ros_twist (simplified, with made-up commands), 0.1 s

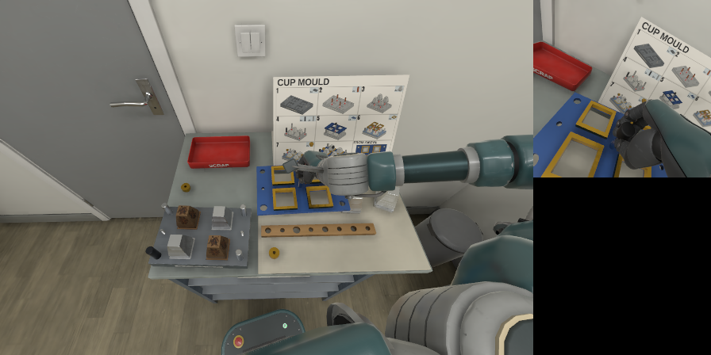R 437 -219 128, 9 18 -98, 95 -30 4, 0, tips 15 45 121, 25 60 125, 5 46 120, -10 43 56, -22 42 51. Base. Head -16 55. Camera 123 -27 648, 55 -15 -82, -27 -96 0

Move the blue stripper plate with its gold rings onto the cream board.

twist: {linear: {x: -0.004, y: 0.002, z: -0.093}, angular: {x: 0.00, y: 0.00, z: 0.00}}
gripper: {position: 0.000}
thumb: {thumb_x: 0.000, thumb_y: 0.000, thumb_z: 0.000}
index: {index_x: 0.000, index_y: 0.000, index_z: 0.000}
middle: {middle_x: 0.000, middle_y: 0.000, middle_z: 0.000}
ring: {ring_x: 0.000, ring_y: 0.000, ring_z: 0.000}
little: {little_x: 0.000, little_y: 0.000, little_z: 0.000}
cmd_vel: {linear: {x: 0.001, y: 0.001}, angular: {z: 0.01}}
head: {pan: 0.00, tilt: 0.00}
